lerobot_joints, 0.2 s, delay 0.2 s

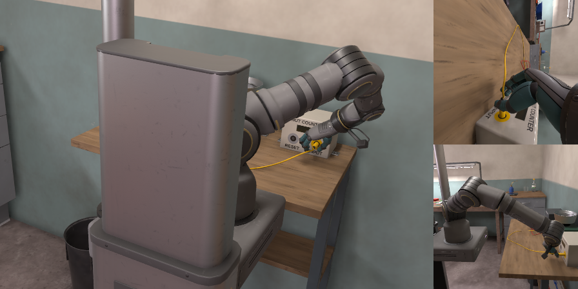R joints 51 60 43 78 11 60 -156, 550 -65 844, 52 20 -83, -43 90 -5, 20, tips 13 23 105, 17 56 105, 4 56 105. Torso joints 522. Base. Camera -707 -319 1381, 84 37 -40, 43 -90 7
{"j1.pos": 50.8, "j2.pos": 60.1, "j3.pos": 42.8, "j4.pos": 77.9, "j5.pos": 10.5, "j6.pos": 60.3, "j7.pos": -156.3, "grip.pos": 25, "thumb_x.pos": 12.8, "thumb_y.pos": 23.1, "thumb_z.pos": 104.6, "index_x.pos": 17.3, "index_y.pos": 55.6, "index_z.pos": 105.0, "middle_x.pos": 3.5, "middle_y.pos": 55.7, "middle_z.pos": 105.4, "t1.pos": 522.4, "forward.pos": 0.0, "left.pos": 0.0, "turn_left.pos": 0.0}

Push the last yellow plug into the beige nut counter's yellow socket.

{"j1.pos": 52.2, "j2.pos": 50.6, "j3.pos": 39.9, "j4.pos": 82.1, "j5.pos": 10.5, "j6.pos": 68.7, "j7.pos": -149.5, "grip.pos": 29, "thumb_x.pos": 12.8, "thumb_y.pos": 21.3, "thumb_z.pos": 104.5, "index_x.pos": 17.3, "index_y.pos": 57.2, "index_z.pos": 105.0, "middle_x.pos": 3.5, "middle_y.pos": 57.5, "middle_z.pos": 105.4, "t1.pos": 523.0, "forward.pos": 0.2, "left.pos": 0.0, "turn_left.pos": 0.0}
